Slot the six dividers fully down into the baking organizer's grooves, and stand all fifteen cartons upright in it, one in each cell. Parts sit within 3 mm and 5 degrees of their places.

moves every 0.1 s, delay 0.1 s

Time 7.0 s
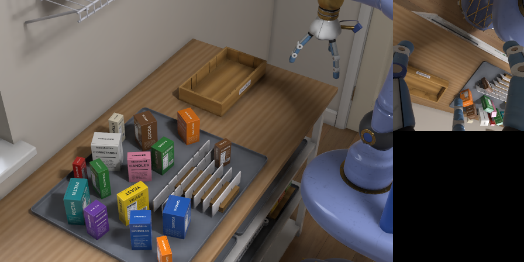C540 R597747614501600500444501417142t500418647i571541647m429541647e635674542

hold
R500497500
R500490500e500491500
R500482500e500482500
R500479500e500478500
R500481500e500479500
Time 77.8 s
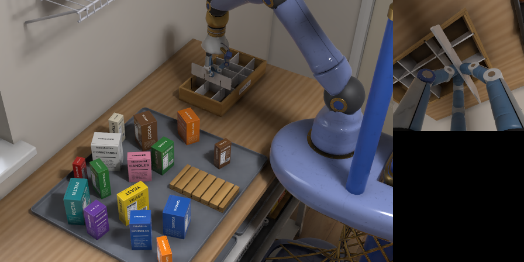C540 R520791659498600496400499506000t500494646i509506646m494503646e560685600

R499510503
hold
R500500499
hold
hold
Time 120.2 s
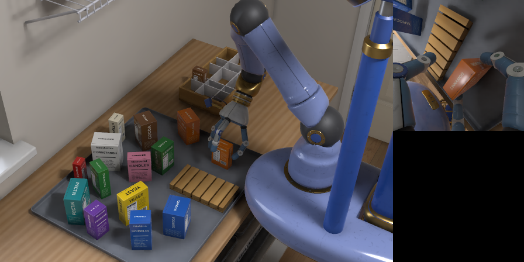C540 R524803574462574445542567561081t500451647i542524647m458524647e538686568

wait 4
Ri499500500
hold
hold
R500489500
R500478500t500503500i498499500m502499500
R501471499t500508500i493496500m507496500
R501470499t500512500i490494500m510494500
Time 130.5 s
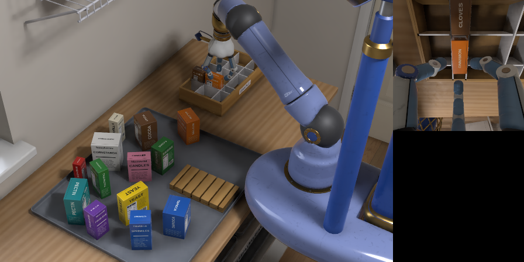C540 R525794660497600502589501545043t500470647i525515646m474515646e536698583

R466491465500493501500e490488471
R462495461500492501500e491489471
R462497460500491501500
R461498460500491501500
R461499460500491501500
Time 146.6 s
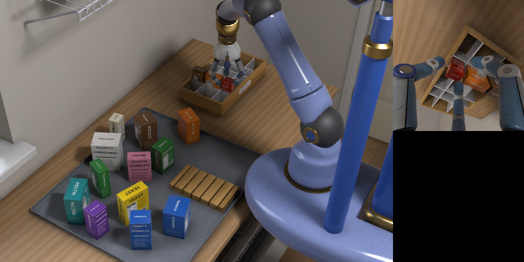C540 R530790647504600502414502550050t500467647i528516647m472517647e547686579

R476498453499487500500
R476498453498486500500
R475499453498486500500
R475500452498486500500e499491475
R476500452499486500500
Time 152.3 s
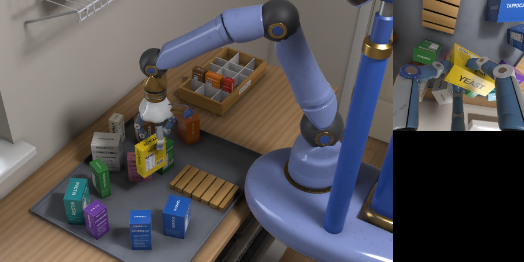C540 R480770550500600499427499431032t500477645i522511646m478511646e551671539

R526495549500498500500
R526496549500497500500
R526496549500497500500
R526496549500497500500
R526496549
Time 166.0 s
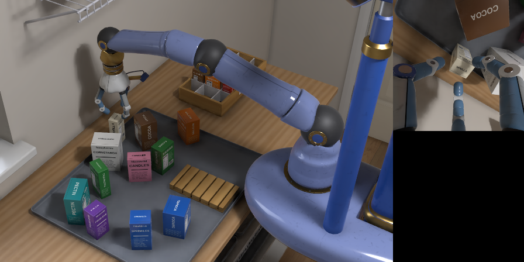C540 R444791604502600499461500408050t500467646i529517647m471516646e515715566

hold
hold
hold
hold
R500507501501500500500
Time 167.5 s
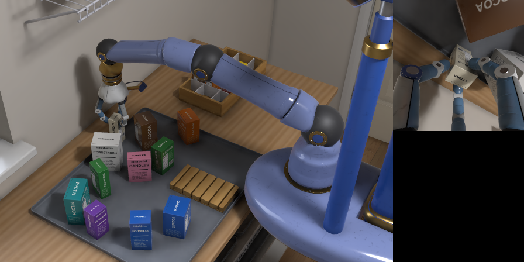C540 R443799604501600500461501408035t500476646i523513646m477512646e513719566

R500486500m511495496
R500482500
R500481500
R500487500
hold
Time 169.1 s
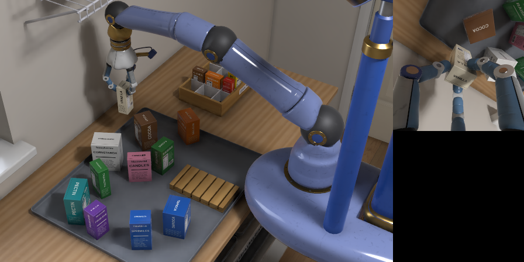C540 R452770611500600500460500408032t500478645i522511646m478511646e521703567

R543493531500503499500
R544495531500503499500
R543496531500502500500
R543496531500502500500
R543496531500502499500
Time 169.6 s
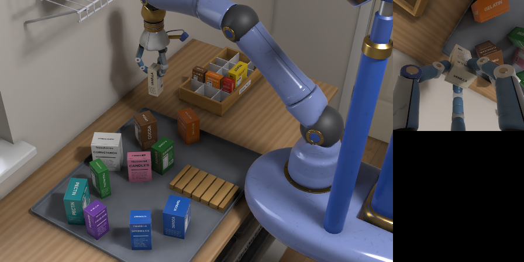C540 R476766628500600500456500410032t500478645i522511646m478511646e534691571

R543496531500502499500
R544496531500503500500
R543495531
R543496531500502500500e513498511
R543496531501503499500
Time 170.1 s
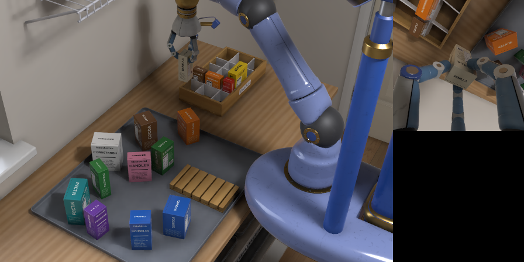C540 R499764645500600500453499412032t500478645i522511646m478511646e544687578

R543496530
R543496531500502500500
R543496531500503500500
R542497531
R542499531500502500500
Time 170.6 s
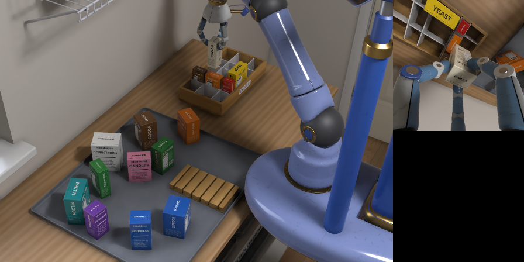C540 R523762662500600500448500414032t500478645i522511646m478511646e552688586

R542502530500503500500
R539507528
R534512524501502500500
R523515517
R512514509
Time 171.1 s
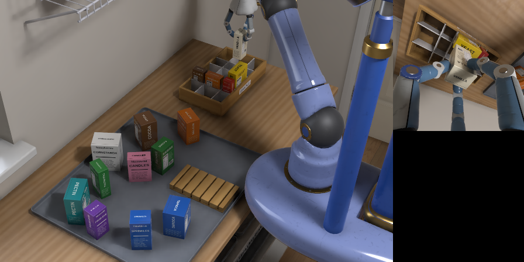C540 R543764676500600499446499416032t500478645i522511646m478511646e561694598

R504509503
hold
hold
hold
B500498500
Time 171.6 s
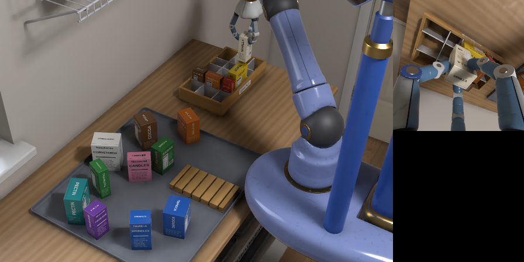C540 R548769680499600500445500417032t500478645i522511646m478511646e562696599

B500491500
Rt500504499i488497496m512497496 B500485500
B499487500
hold
hold
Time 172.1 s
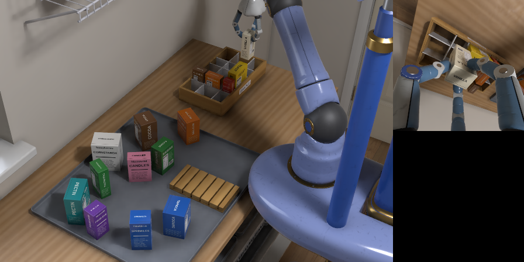C540 R551769684499600500445500417032t500478645i522512646m478512646e564696603

hold
hold
hold
hold
hold
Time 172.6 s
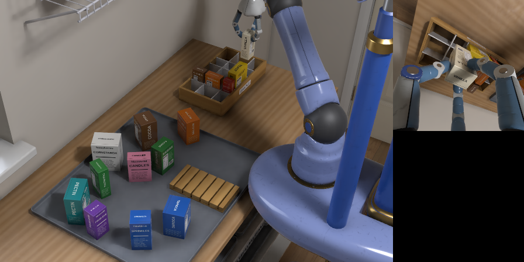C540 R551769684499600500445500417032t500478645i522512646m478512646e565696603

hold
R500507500
R500516501500500499500
R500525501
R500530500
R501526500
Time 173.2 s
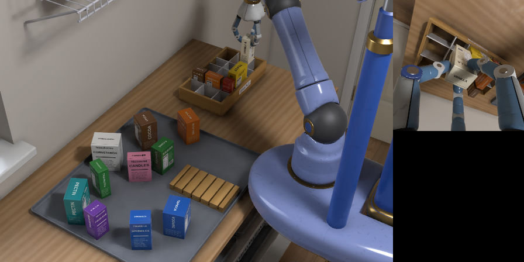C540 R551775684500600500445500417032t500478645i522512646m478512646e564698604

R501519500
R500510500
hold
hold
R500506500
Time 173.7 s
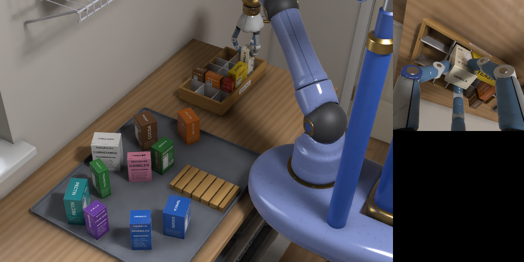C540 R551784684500600500445500417032t500478645i522512646m478512646e563700606

R500514500
R500520500
R500523500t500503499i491497497m509497497
R500523500t500501500i497499499m503499499
R501520501t500499500i501500500m499500500
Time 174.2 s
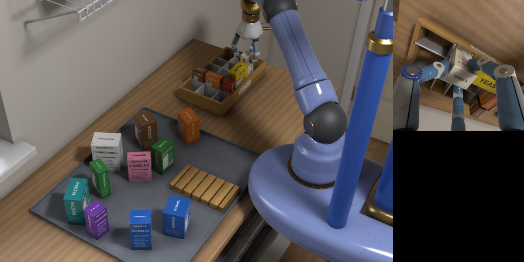C540 R551793684500600500445500417032t500478645i522512646m478512646e563703608

R501511500t500499500i501501500m499501500
R500503500t500498500i501501500m499501500
Rt500497500i502502500m498502500
Rt500493500i505503500m495503500
Rt500492501i505504500m495504500
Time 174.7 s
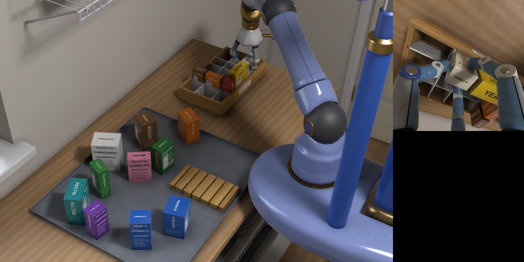C540 R551798684500600500445500417036t500476645i524513646m476512646e562705609

Rt500493501
hold
hold
R500489500
R499479500t500496500i503502500m497502500
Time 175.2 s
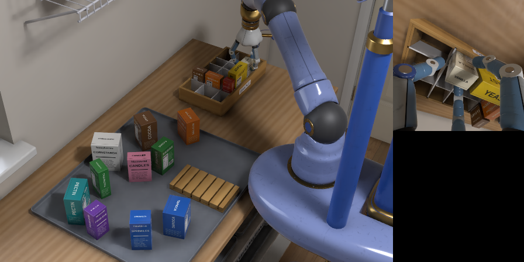C540 R551798684500600500445500417051t500467646i529517646m471517646e562705609

R497476495t500492500i507504500m493504500
R492479489500499500500
R482485478500498500500e490481481
R473492466499497501500e486478475
R467496459499496501500
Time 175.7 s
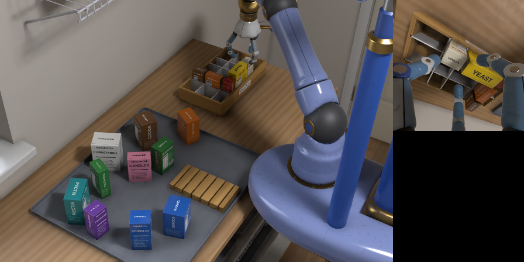C540 R547788679500600501446501416066t500459646i536520646m465520646e561697603

R466498457500496501500
R466499457500496501500
R465500456499496501500
R465500456499496501500
R465500457499496501500
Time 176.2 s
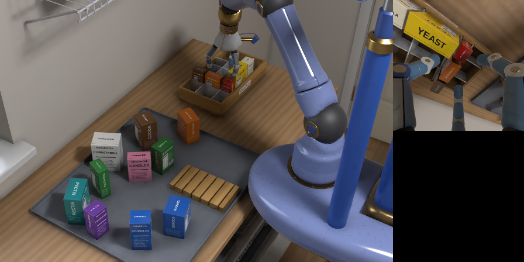C540 R530786659498600501452500412067t500459646i536521646m464521646e555686587

R465500457499496501500
R465500457499497501500e490492476
R465500456500496501500
R465500457500496501500
R465500457499496501500
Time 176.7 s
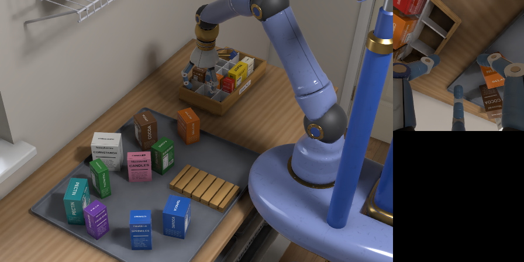C540 R509787632496600501459499409067t500459646i536521646m464521646e550680574

R465500457499496502500
R465500457500496502500
R465500457500496501500
R465500457500496501500e488502480
R465500457500496501500
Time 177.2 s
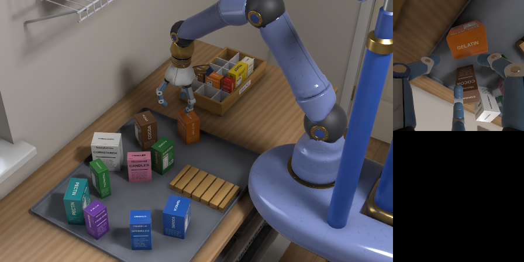C540 R489787608494600501466499406067t500459646i536521646m464521646e546679564

R465500457500496502500
R465500457500496502500
R465500457500496501500
R465500457500496501500
R465500457500496502500
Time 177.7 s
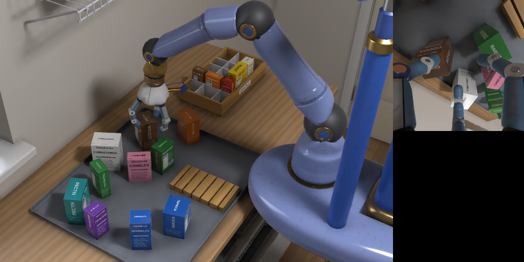C540 R470787584492600501473499404067t500459646i536521646m464521646e538681554

R465500457500496502500e484512481
R465500457500496502500e482514480
R465500456500496502500
R465500457501496502500
R465500457501496502500
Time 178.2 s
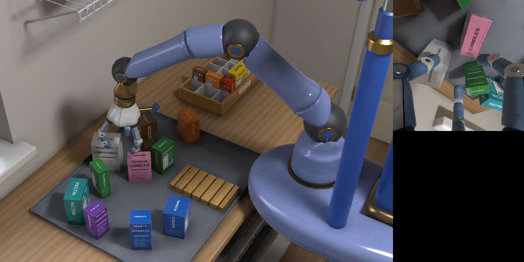C540 R450787560490599501480499402067t500459646i536521646m464521646e529689544

R464500456500496502500
R465501457500496502500
R467502459500496502500
R470502462500496502500
R477504472500497501500
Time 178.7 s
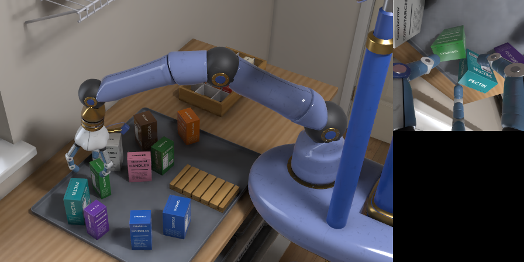C540 R431787537488599501488499401067t500459646i536521646m464521646e518703535

R484505482500498501500
R492503491
hold
hold
hold
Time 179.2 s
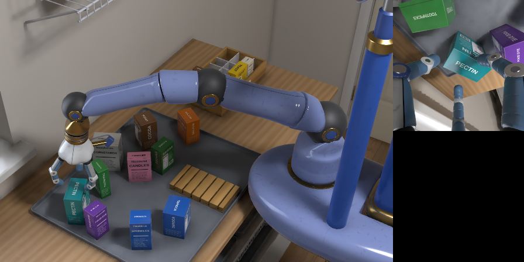C540 R424789528487599501490499400067t500459646i536521646m464521646e513714532

hold
hold
R500506500501500500500
R499512500
R499516500
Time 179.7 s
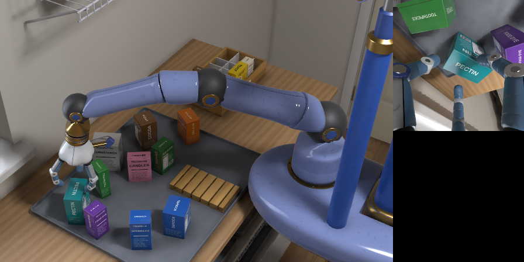C540 R424791528487599501491500400067t500459646i536521646m464521646e513714532

R500516500t500502500i498499500m502499500
R501514500t500508500i493496500m507496500
R501512500t500502500i499500500m501500500
R500507500t500504499i494497499m506497499
Rt500507499i490494498m510494498
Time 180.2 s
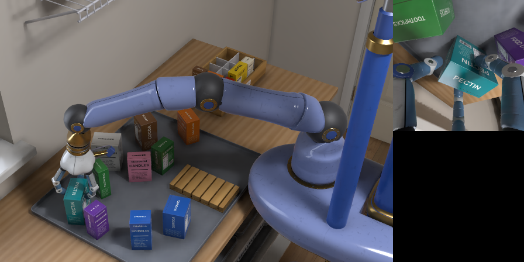C540 R424799528487599501491500400059t500463646i533519646m467519646e512717532

Rt500509498i488493497m512493497
Rt500508498i489494497m510494497
Ri489495497m510496497
R500498500
R500492500
R500486500t500505499i489496497
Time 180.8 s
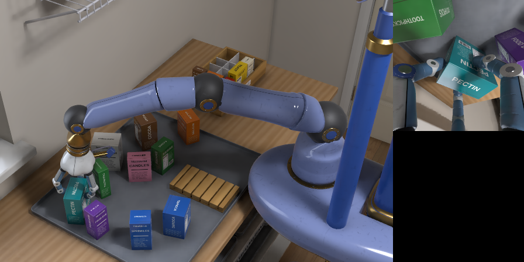C540 R424799528487599501491500400050t500468645i530516646m471516646e511717532

R501481500
R501481500
R500487500
hold
hold
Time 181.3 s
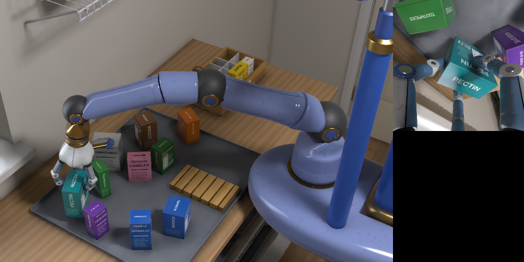C540 R424791528487599501491500400049t500469645i530515646m471516646e513714532

hold
hold
hold
R501488501
R501475502i488498497m511496497
R503462505
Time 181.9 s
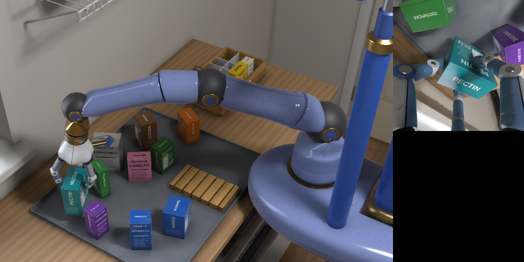C540 R424789528487599501490500400049t500469645i530515646m471516646e513713532

R507455510500501500500
R514459522500502499500i489497497e515474506
R521469534499503499500
R525483542499504500500
R528494547500504500500
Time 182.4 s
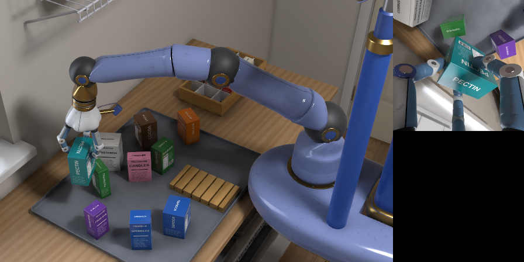C540 R431768540487599501487500401049t500469645i529516646m471516646e519701535

R530498548500504499500
R530499548500505499500
R529499548500505499500
R529499548500504499500
R530499548500504499500
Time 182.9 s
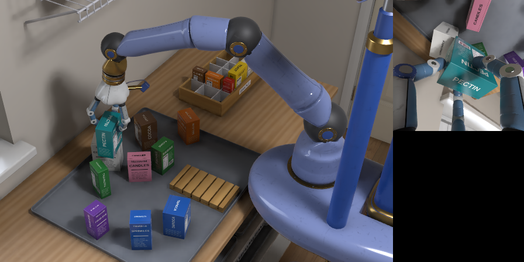C540 R446768566487599502479499402049t500469645i529516646m471516646e531686545

R530499548500504499500
R529498548500504499500m512497497e512492514
R529498549500504499500e511494514
R529499548500504499500e510495516
R529499548500505500500e510497517
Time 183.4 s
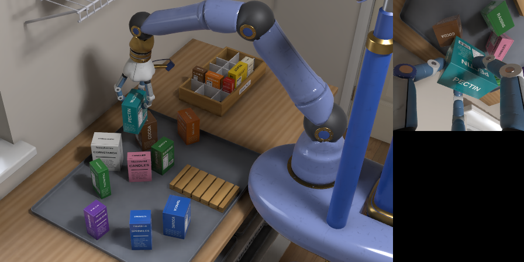C540 R463768592488599503472499404049t500469645i529516646m471516646e539681555

R529499547500505500500i488497497e509498517
R529499548500504499500
R529498548500504499500
R529499548500504500500
R529499548500504500500
